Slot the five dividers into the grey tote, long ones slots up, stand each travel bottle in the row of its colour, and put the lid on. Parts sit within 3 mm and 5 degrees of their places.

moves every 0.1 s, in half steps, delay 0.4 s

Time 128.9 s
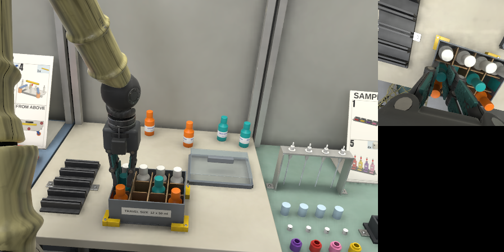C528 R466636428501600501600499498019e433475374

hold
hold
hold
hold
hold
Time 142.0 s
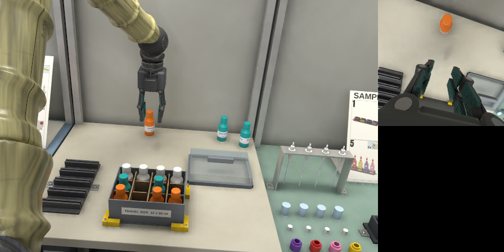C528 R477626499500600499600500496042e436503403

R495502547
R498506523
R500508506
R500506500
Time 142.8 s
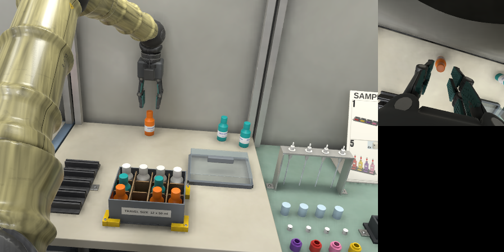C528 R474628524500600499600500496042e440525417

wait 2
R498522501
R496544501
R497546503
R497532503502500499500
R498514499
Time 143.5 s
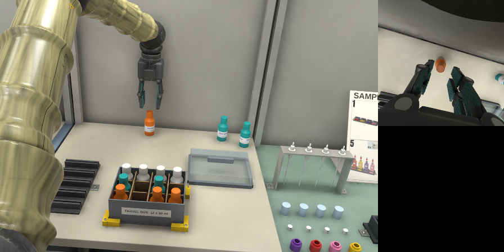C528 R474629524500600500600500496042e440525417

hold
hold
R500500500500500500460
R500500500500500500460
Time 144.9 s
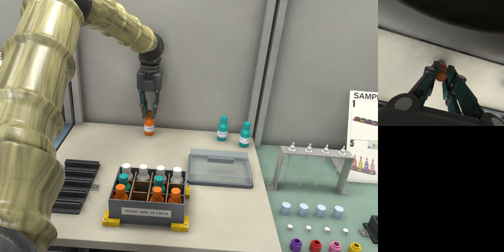C528 R473638525500600500600500496019e440530419

R499414498e493464483
R499402496
R498400486
R501410468
R503442437
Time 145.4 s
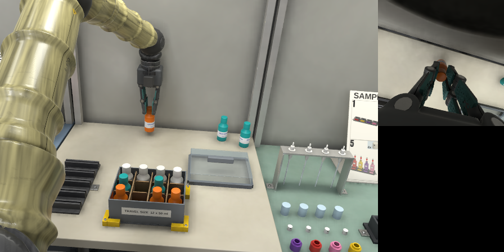C528 R473632525500600500600500496019e441527418

R501474410e472424446
R502492398e469428442
R501498396
R503500395
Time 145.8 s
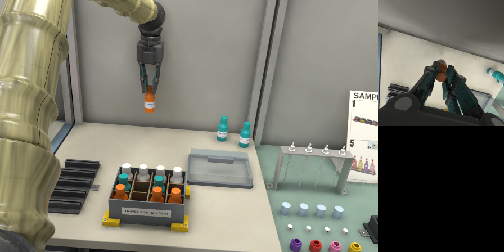C528 R474611521500600501600500496019e439515412

R503500395
R503500395498498499500e484446444
R502498398e484450444
R502498398e488452443
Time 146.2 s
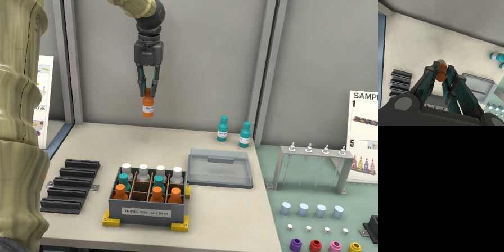C528 R474608500500600501600500496019e434498399

R503500395498500501500e492454444
R503500395e494456443
R501500396e496460443
R502500398e496462443
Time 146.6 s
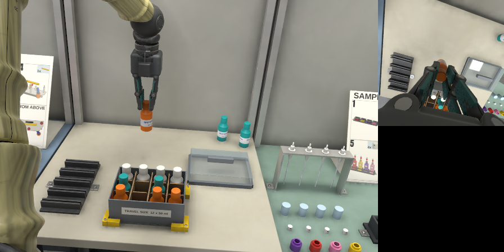C528 R475608480500600501600500497019e431485385

R504500397e498464442
R504500397498498501500e499466440
R502500398
R503500408
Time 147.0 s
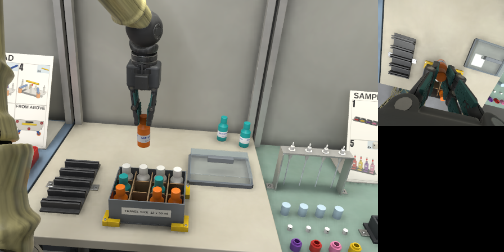C528 R475608454500600501600500497019e429474372

R502504420
R501510439
R501514460
R500514479
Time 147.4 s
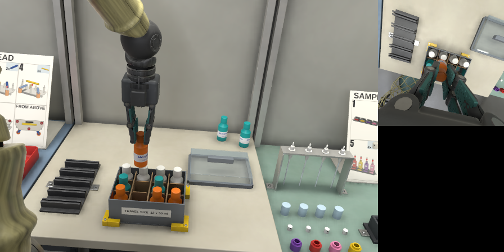C528 R476608432500600501600500498019e430466358

R498512494
hold
R500502500
hold
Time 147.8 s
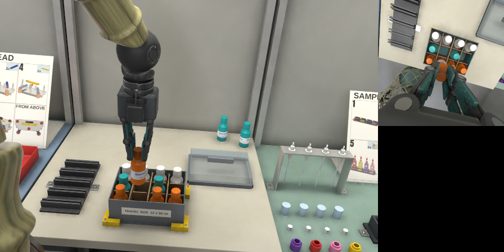C528 R477610418500600500600500498019e432462351

hold
hold
hold
hold
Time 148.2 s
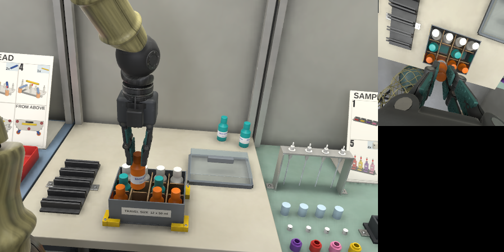C528 R476612417500600500600500498019e432463352

R500522500
R500548500
R502568501e522524556
R501574502e526528561
R498570499e533526557
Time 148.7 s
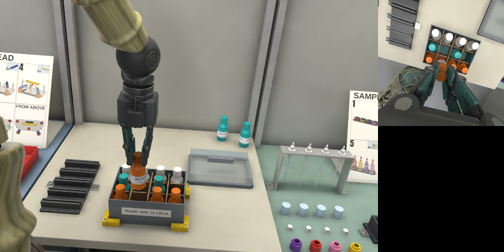C528 R477612417500600500600500498019e432463352

R499560498e533524549
R499544498e526518534
R499528498e519514522
R499512498499500498500e509506510
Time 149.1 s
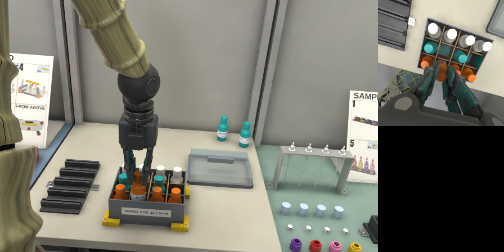C528 R477628417500600500600500498019e437467363

R499502498e503502503
Re501502502
hold
R500502500500500500511
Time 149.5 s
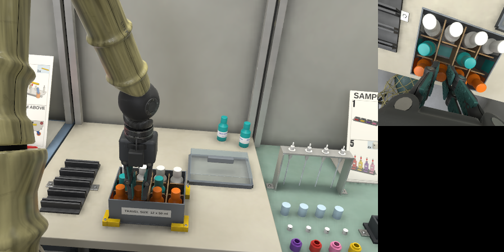C528 R477636417500600500600500498019e443472372

hold
hold
hold
hold
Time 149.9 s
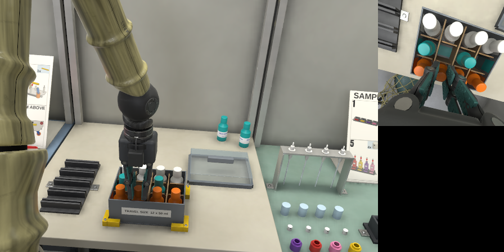C528 R477636417500600500600500498019e444472372

hold
hold
hold
hold
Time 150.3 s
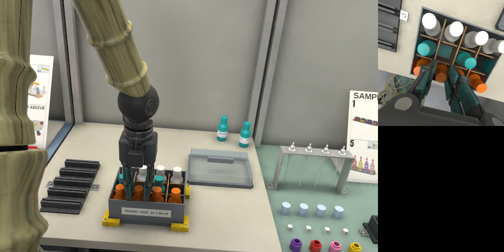C528 R477637417500600500600500498030e444472372

R498470499
R501440504
R517436529
R535452558500500500512e487504504
R549478584
R556498594
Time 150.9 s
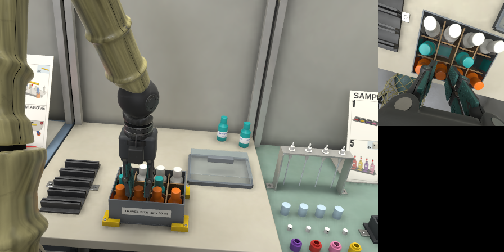C528 R477634417500600500600500498030e442471370

R558502594500502500500
R556502592
R556502594
R557504596e529546558
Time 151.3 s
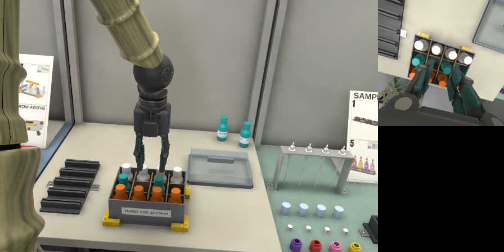C528 R485624431500600500600500498042e440470369

R556504594e527550557
R554502595
R556502594
R556502594
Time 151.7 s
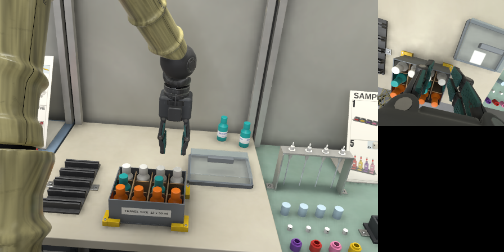C528 R498624452500600499600500497042e448479382

R556504594
R556504594
R556502594502502499500e537570550
R554502595
